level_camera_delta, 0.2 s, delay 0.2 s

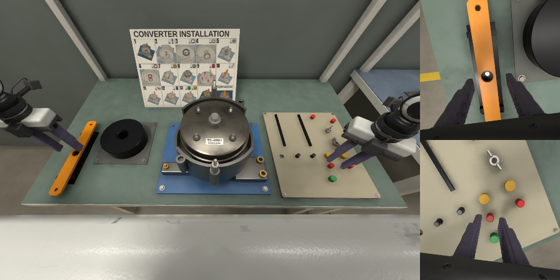R 427 475 220, 0 100 0, 81 0 -59, 32. L -492 467 271, 1 100 -1, 100 -1 2, 61. Base. Head 0 57. Camera 520, 0 84 54, 100 0 0

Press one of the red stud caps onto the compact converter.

R500500500500500500500 L494504500501502501500 B500500500 E501500
